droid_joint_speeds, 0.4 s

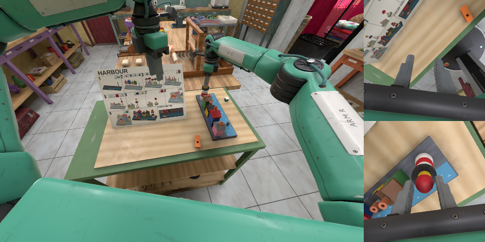R joints 97 5 -100 43 -79 87 -40, 781 -47 155, 1 2 -100, 98 -21 1, 36. L joints 121 39 -93 107 -63 98 27, 501 149 346, 1 0 -100, -67 -74 -1, 34. Torso joints 617. Base. Camera 133 12 554, 64 9 -76, 14 -99 0

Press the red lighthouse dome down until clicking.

[0.03, -0.01, 0.01, -0.02, 0.01, 0.03, -0.01, 0.67, 0.00, 0.00, 0.00, 0.00, 0.00, 0.00, 0.00, 0.70, 0.000, 0.000, 0.000, 0.000]
